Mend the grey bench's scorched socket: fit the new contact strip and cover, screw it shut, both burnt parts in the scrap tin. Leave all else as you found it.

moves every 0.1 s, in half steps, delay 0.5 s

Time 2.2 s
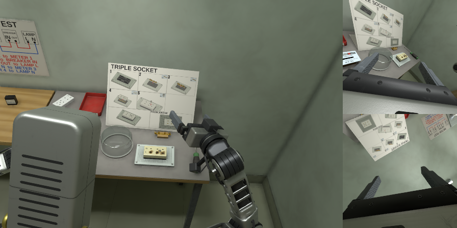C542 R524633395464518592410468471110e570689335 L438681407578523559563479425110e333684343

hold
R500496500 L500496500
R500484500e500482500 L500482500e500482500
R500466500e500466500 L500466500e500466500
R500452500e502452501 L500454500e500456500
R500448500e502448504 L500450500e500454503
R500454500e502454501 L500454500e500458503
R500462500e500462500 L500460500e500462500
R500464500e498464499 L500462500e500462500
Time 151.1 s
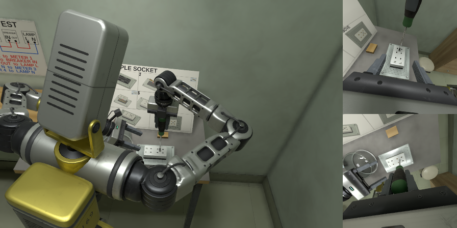C542 R505684431500600499599500486029e561642388 L485707431588547500499500400072e367663441

R500508500500620500500e504496495
R500508500500624500500e504496495
R500508500499624502500e505498494
R500508500499622502500e504500495
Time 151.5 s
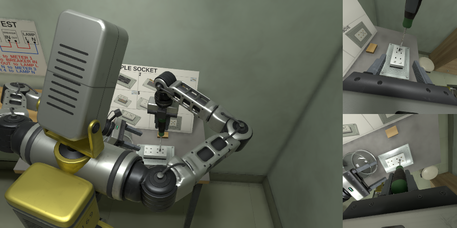C542 R505685431500600499598500482029e561643388 L485707431588547500499501400072e367664441

R500508500500622503500e507500492
R498508499502624501500e507498492
R498508499502624501500
R497506500502624501500
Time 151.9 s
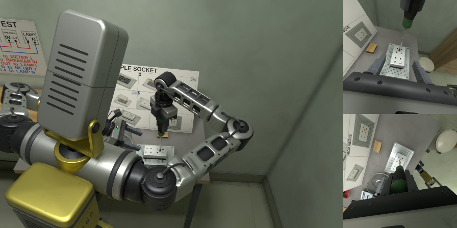C542 R505685431500600499550499414029e561642387 L485707431588547500499501400072e367664441

R499506502500624503500
R499506502500622503500
R499506502502622501500
R499506502502624501500
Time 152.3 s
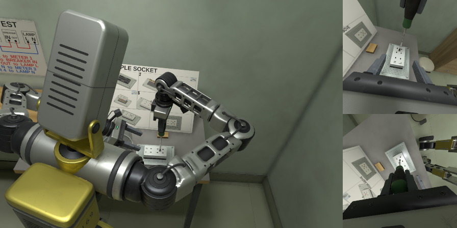C542 R505685431499600500464500407029e562640386 L485707431588547500499501400072e367664441

R499506502502624501500e504494495
R499506502502624501500
R499506502502624501500
R499506502502626501500
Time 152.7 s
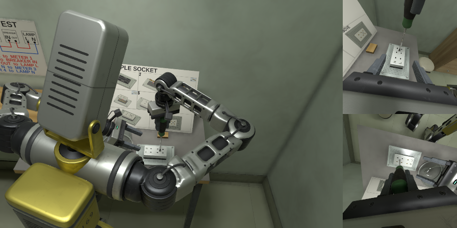C542 R506685431500600501405500469029e562640386 L485707431588547500499500400072e367664441

R500506500502628501500
R500500500500484500500
hold
hold
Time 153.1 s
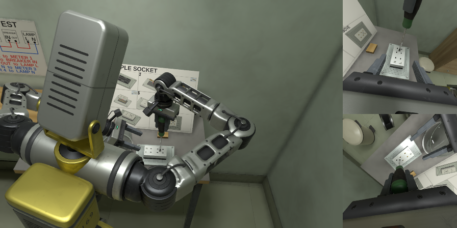C542 R505685431500600501410500545029e562638386 L485707431588547500499501400072e367664441

hold
hold
R500504500500522500500
R500506500500546500500
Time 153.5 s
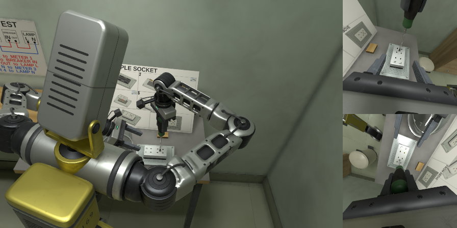C542 R505685431501600501439500579029e561638386 L485707431588547500499500400072e367664441

R500508500500558500500
R500508500500558500500
R500500500500500500500
hold
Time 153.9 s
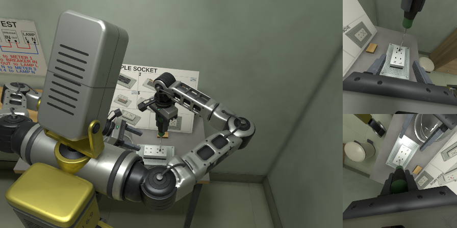C542 R505685431501600501434500575029e561638386 L485707431588547500499500400072e367664441

hold
hold
hold
R500496500 L499496502500500503490
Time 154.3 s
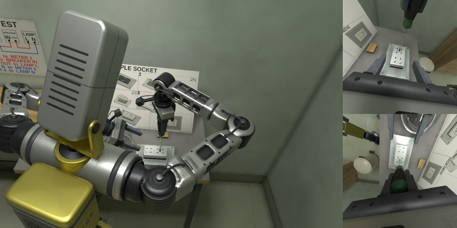C542 R505685431502600501463500593029e561638387 L485707431588547500499501400072e367664441

R499476502 L491476508502504513500e502456513
R496454502502498501500 L481452513504508522500
R486458504504492511500 L474438514505510528500e505386518
R478474507506486521500e502500494 L471434515504510532500e508382509
R470490511509480526500 L470432519505510537500e508390499
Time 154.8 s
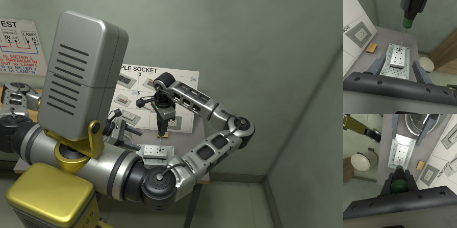C542 R505685431501600501454500589029e561638387 L485707431588547500499500400072e367664441

R464496511513476530500 L470426519505512537500
R460500510516476533500 L469424518505512537500
R458502511516476533500 L467424516504512538500
R458502511518476534500 L466422518504512538500
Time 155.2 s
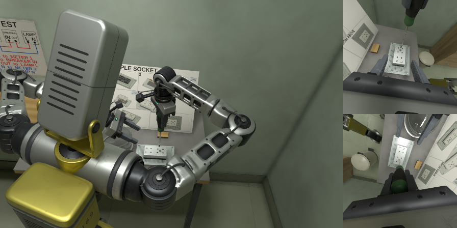C542 R504678431498600502452497588029e561636386 L481699433581559497495503400062e368648444

R460500513519478533500 L467422519505512537500
R461500511521478531500 L469426518507512535500
R461500511523478531500 L471434517505510531500e531450492
R461500511525480532500 L482456511503506521500
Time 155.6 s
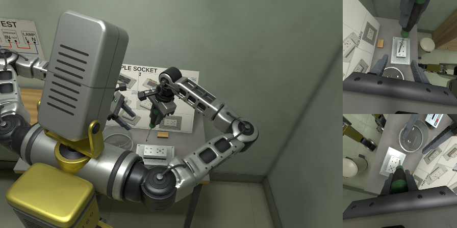C542 R497677434476597509441478578029e564640384 L474684437563578494486504401062e369628443

R460498510526480531500 L493484505
R461498511525482530500
R460496513526484531500
R461498511529484531500 L500500500
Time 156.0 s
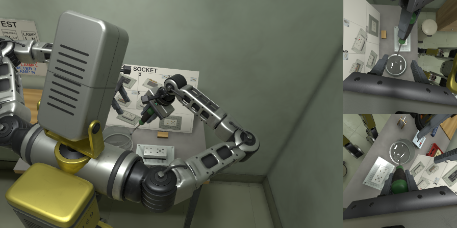C542 R488677436452586515437454562029e566648381 L467667441540592493477502403062e373617442

R462496510530486529500
R464496511530486529500
R465496509529488528500
R478498507521494518500
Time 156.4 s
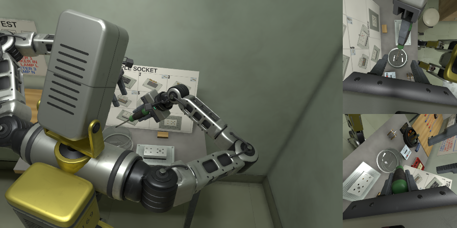C542 R479677438431570521442430542029e567657378 L465662442531595493474501404062e376613441

R490498502509498508500
hold
R500500500
hold
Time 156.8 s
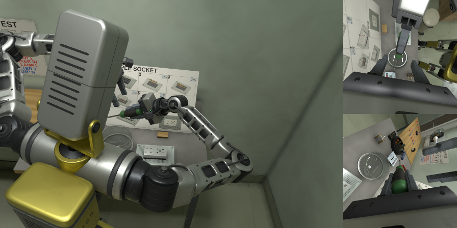C542 R471676441416547525456412519029e565668375 L465662442531595493474501403062e376613441

hold
L506522500
L513544498
L514554496
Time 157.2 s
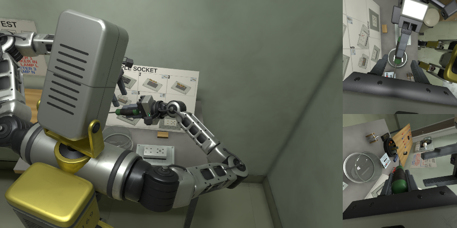C542 R468676442411538526464407510029e563673374 L465662442531595493474501403062e376613441

L515552495
L515552495
L514548496
L507530498
R500500500
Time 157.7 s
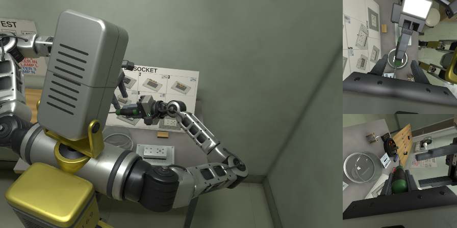C542 R468676442411538526463407510029e563673374 L466666442531595493474501403062e377614442

L500500500
L500500500500500500460
L500500500500502500460
L500500500500502500460
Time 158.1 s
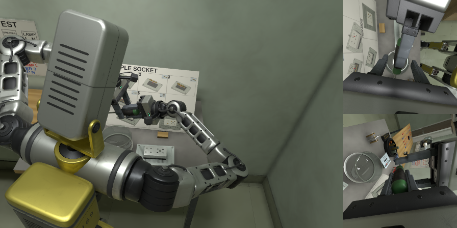C542 R468676442411538526463407510029e563673374 L469677441531595493474501403062e380618445

L501498498500500500468
hold
hold
L498500499
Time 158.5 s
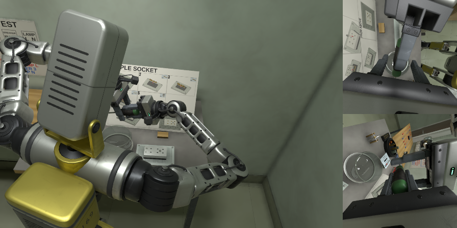C542 R468676442411538526463407510029e563673374 L469679441531595493474501403054e381619445

hold
hold
R502500501500500500531
hold
